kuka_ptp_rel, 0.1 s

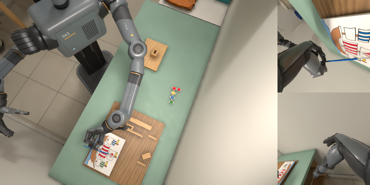R joints -48 7 65 134 -99 52 -140, 283 -505 911, 82 29 -49, 33 -94 -1, 96, tips 17 -13 122, 29 106 124, 6 107 125, -18 107 121. L joints 74 8 -79 49 -23 37 -19, 594 -311 862, 51 -86 -6, 78 43 46, 0, tips 17 -38 107, 24 -50 109, 6 -44 69, -13 -41 61. Torso joints 505. Camera 675 -83 1654, -19 17 -97, 63 78 1

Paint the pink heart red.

R: PTP_REL {A1 0.01, A2 0.05, A3 -0.03, A4 0.06, A5 -0.13, A6 0.00, A7 0.13}
L: PTP_REL {A1 -0.35, A2 -0.17, A3 -0.02, A4 -0.03, A5 -0.04, A6 -0.14, A7 -0.28}
L: GRIP(0.4)
